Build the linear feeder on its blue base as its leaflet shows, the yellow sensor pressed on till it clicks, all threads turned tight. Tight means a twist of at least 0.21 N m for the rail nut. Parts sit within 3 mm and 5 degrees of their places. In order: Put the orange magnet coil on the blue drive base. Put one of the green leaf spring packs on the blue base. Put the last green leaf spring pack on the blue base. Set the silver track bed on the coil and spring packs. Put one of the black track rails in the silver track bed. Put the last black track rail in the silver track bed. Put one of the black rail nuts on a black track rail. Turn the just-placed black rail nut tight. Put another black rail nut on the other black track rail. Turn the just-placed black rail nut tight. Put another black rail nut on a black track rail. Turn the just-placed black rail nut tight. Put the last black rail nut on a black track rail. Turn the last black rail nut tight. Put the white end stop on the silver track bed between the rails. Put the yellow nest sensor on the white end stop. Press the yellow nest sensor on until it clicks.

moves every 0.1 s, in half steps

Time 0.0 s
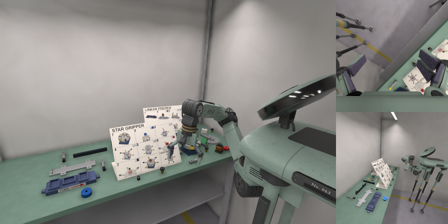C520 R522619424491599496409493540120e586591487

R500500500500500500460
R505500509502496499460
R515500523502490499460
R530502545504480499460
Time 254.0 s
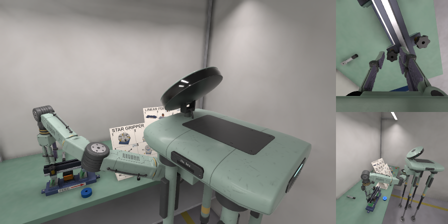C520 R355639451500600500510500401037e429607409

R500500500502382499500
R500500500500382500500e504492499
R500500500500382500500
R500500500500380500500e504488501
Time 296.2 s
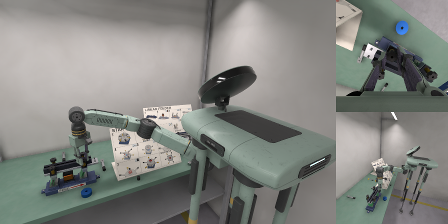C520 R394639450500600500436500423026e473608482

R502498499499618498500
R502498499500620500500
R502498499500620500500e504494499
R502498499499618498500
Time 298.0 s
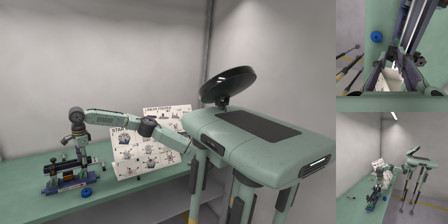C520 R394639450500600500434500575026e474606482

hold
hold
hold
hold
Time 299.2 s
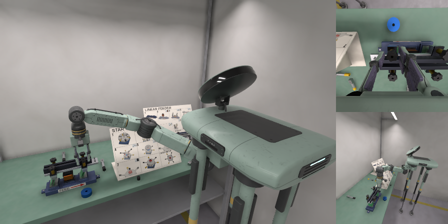C520 R394639450500600500416500445037e473607482

R500500500500380500500e500502500
R500500500500382500500
R500500500500384500500
R500502500500380500500e499504498
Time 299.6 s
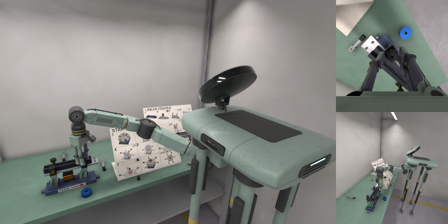C520 R394639450500600500487500401037e473608482

R500500500500380500500
R500498500500380500500
R500500500500384500500e501502502
R500502500500382500500
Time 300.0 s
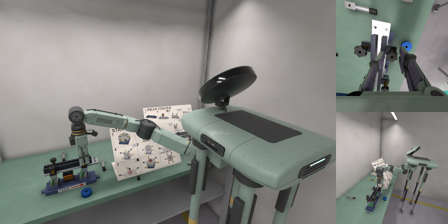C520 R394639450500600500568500426037e473609482

R500498500501382502500
R500500500500380500500e502502501
R500500500500380500500
R500500500500382500500
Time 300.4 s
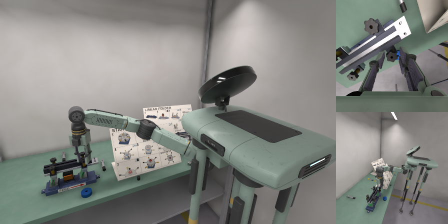C520 R394639450500600500600500493037e473609482

R499500498498380501500e500502500
R500500500500382500500
R501500502500380500500
R500500500500380500500e501504502
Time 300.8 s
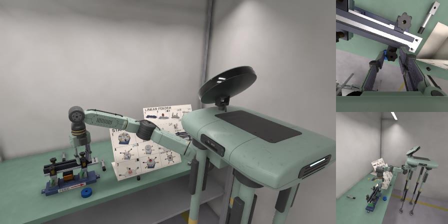C520 R394639450500600500569500572037e472610482

R500500500500406500463
R500500500500452500500
hold
hold
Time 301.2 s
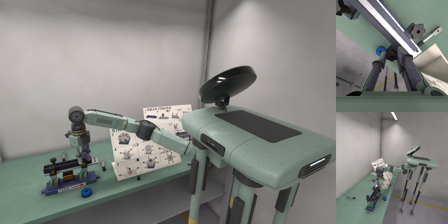C520 R394639450500600500532500595027e472610482

hold
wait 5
R501502502
hold
hold
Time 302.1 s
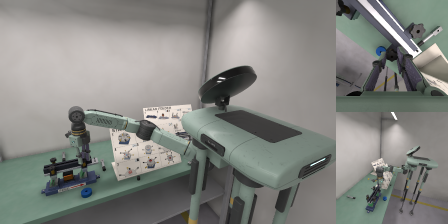C520 R394639450500600500533500594026e472610482

R501502502500548500500
R501502502500596500500e504496505
R501502502500618500500
R501502502500622500500
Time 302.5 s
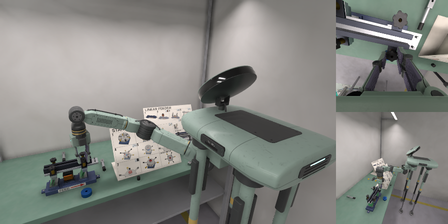C520 R394639450500600500584500554026e472610482

R501502502500620500500e501496502
R501502502500618500500
R501502502500620500500
R501502502499620498500e500496500
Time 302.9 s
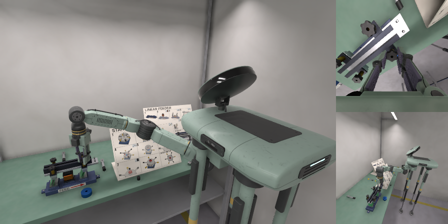C520 R394639450500600500596500470026e473610482

R501502502499620498500
R501502502499618498500
R501502502499622498500e502496499
R501502502499620498500
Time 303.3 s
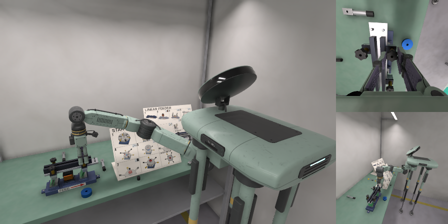C520 R394639450499600500539500408026e473609482

R502502501499622498500
R502502501499618498500e502494501
R502502501499620498500
R502502501499620498500
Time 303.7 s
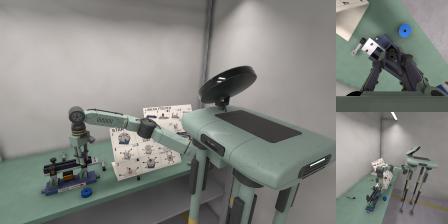C520 R394639450499600500455500411026e473608482

R502502501499622498500e502496499
R502500501499620498500
R502500501499618498500
R502500499499620498500e504494499
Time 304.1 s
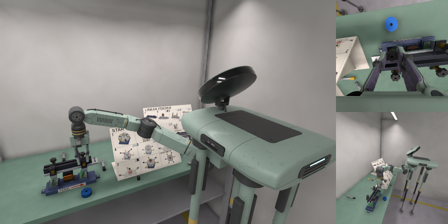C520 R394639450500600500403500477026e473607482

R502500499500620500500
R500500500500622500500
R500500500500620500500
R500500500500612500500e504492501
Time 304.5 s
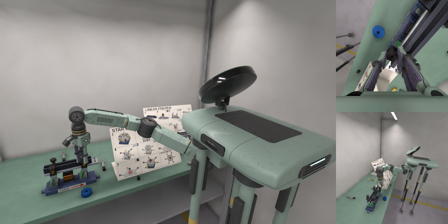C520 R394639450500600500420500560026e474606482

R500500500500570500500
hold
hold
hold
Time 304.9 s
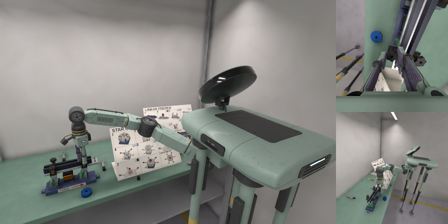C520 R394639450500600500434500575026e474605482

R500500500500500500511
hold
hold
R500500500
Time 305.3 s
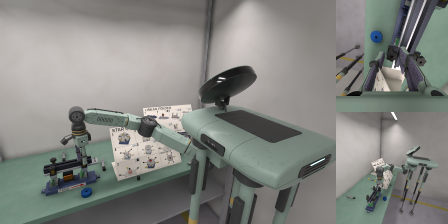C520 R394639450500600500434500575037e474605482

R500500500500474500500
R500500500500428500500
R500500500500394500500
R500502500500384500500e498500499
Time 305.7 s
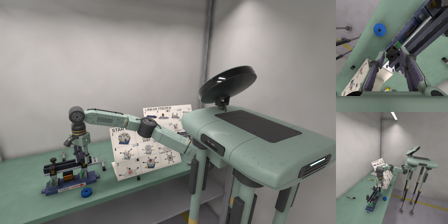C520 R394639450500600500404500528037e474607482

R500500500500382500500
R500498500500382500500
R500500500500380500500
R500502500500380500500e500502500
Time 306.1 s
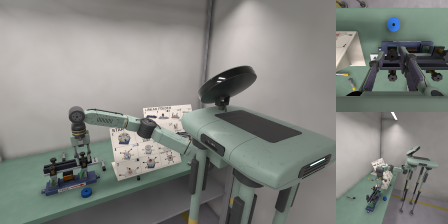C520 R394639450500600500411500455037e473608482

R500500500500382500500
R500500500500382500500
R500500500500380500500e498504501
R500502500500380500500
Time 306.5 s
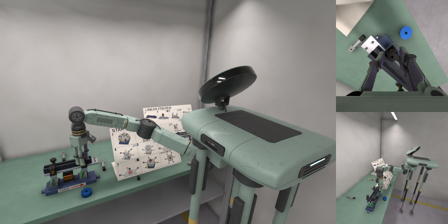C520 R394639451500600500487500401037e473608482

R500500500500380500500
R500500500500380500500e500502500
R500500500500380500500
R500498500500380500500
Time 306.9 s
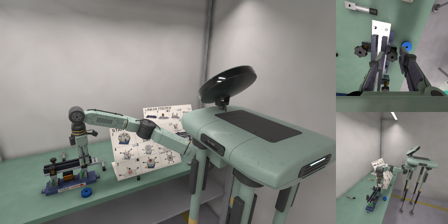C520 R394639450500600500568500427037e473609482

R500500500500382500500e502502499
R500500500501380502500
R500500500501380502500
R500500500500384500500e500500500
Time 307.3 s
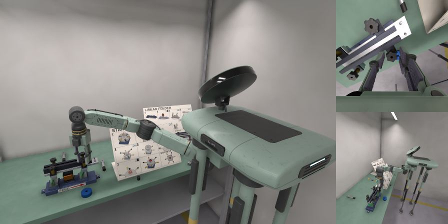C520 R394639450500600500600500505037e473610482

R500502500500380500500
R500500500500380500500
R500500500500382500500e498502499
R499500498500380500500
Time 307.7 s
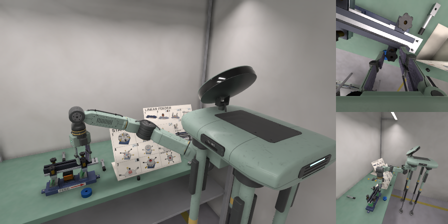C520 R394639450500600500568500574037e472610482

R500500500500410500463
R500500500500454500500
R501500502500488500500
hold
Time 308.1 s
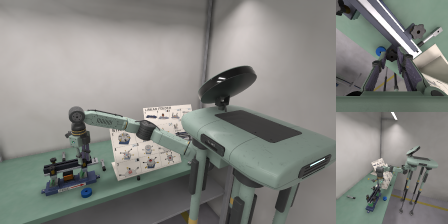C520 R394639450500600500532500595027e472611482

hold
hold
hold
hold
R501500502500550500500e500494500
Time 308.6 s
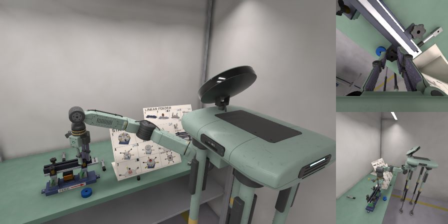C520 R394639450500600500532500595026e472611482

R501500502500598500500
R501500502499618498500
R501500502499620498500e502494499
R501500502500620500500
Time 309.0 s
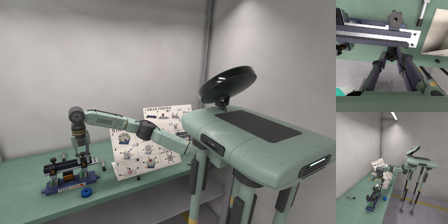C520 R394639450500600500590500544026e472610482

R501500502500618500500
R501500502500622500500e500496500
R501500502500618500500
R501500502499618498500
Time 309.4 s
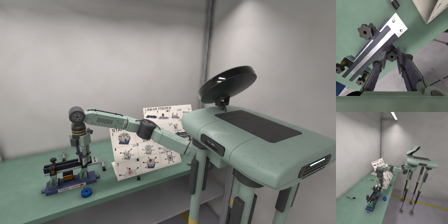C520 R394639450500600500592500461026e473609482

R501500502499620498500e501494498
R501500502499620498500
R501498502499620498500
R501498502499618498500e501494498
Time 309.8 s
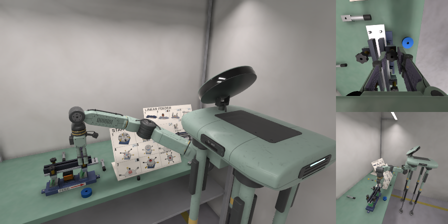C520 R394639450500600500529500404026e473609482

R501498502499620498500
R501498502499620498500
R501498502500618500500e502494499
R501498502500620500500
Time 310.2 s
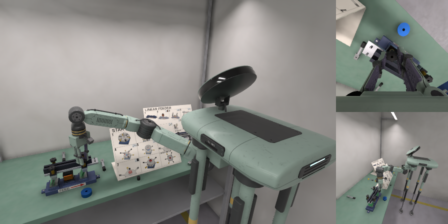C520 R394639450500600500455500411026e473608482

R501498502500620500500
R501498502500620500500e502492499
R501498502500618500500
R501498502500620500500
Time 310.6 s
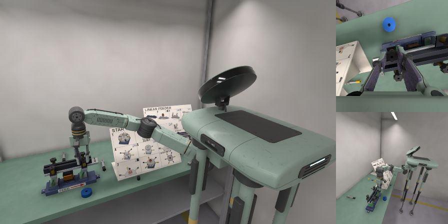C520 R394639450500600500401500489026e474607482

R501498502500618500500e502492499
R501498502500620500500
R501498502500614500500
R501498502500570500500
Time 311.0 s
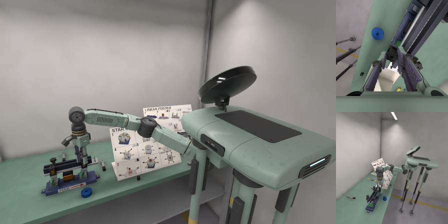C520 R394639450500600500426500567026e474606482

hold
R501498502500504500500
hold
hold
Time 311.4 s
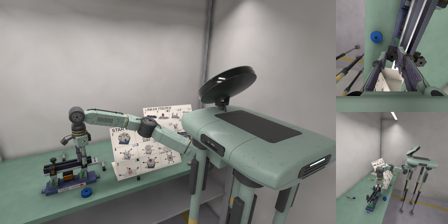C520 R394639450500600500435500576026e474606482

R501498502500500500511
hold
hold
hold
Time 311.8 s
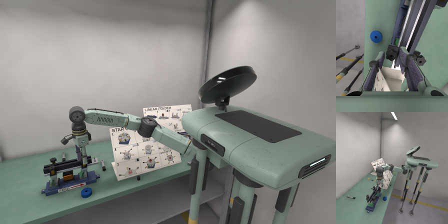C520 R394639451500600500435500576037e474606483

R499500498499490498500
R499500498500450500500e501494498
R500500500500408500500
R500500500500384500500
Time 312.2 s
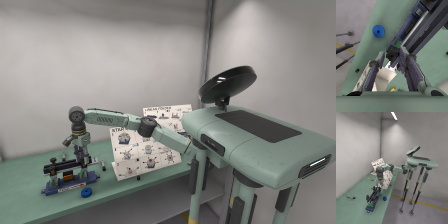C520 R394639451500600500408500539037e474606482

R500500500500380500500
R500502500500382500500e501504502
R500500500500382500500
R500498500500382500500
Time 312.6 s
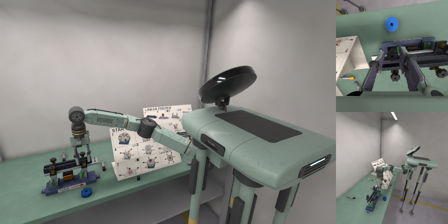C520 R394639451500600500411500454037e473607482

R500500500500380500500e500502500
R500500500500382500500
R500500500500382500500
R499500498500382500500e500504500
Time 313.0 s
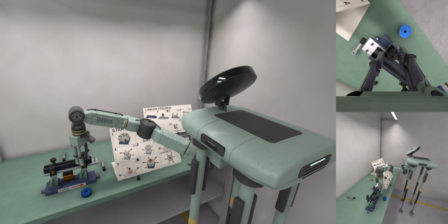C520 R394639450500600500467500406037e473608482

R500502500500382500500
R500500500500382500500
R500500500500380500500e500502500
R500500500500380500500
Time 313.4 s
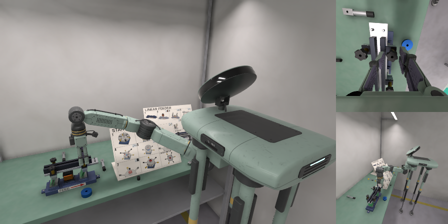C520 R394639450500600500560500420037e473609482

R501498502500380500500
R500500500498380501500e501502502
R500500500498382501500
R500500500500382500500
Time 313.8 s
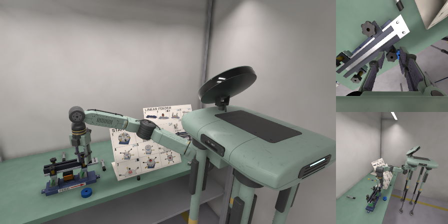C520 R394639451500600499600500495037e473610482

R499500498500382500500e502502499
R500502500501382502500
R501500502501382502500
R500500500500380500500e499500498
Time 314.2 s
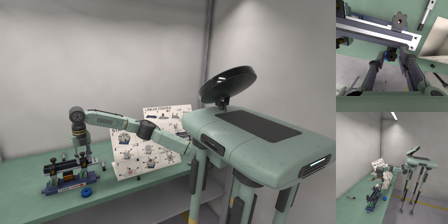C520 R394639451500600500577500564037e472610482

R499500498500388500463
R500500500500432500500
R501500502500474500500
R500500500
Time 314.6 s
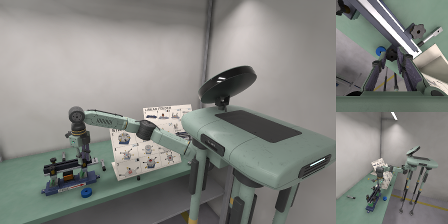C520 R394639450500600500532500595027e472610482

hold
hold
hold
hold
R501500502500546500500
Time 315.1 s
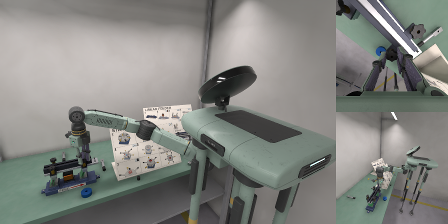C520 R394639450500600500532500595026e472611482

R501500502500590500500e501496502
R501500502500610500500
R501500502500610500500
R501500502499612498500e501494498
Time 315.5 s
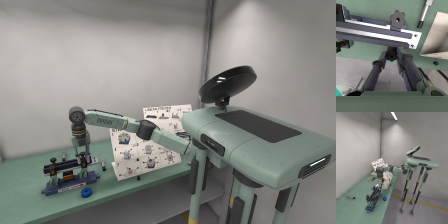C520 R394639450500600500587500550026e472610482

R501500502499610498500
R501500502500612500500
R501500502502610499500
R501500502499610498500e501494498
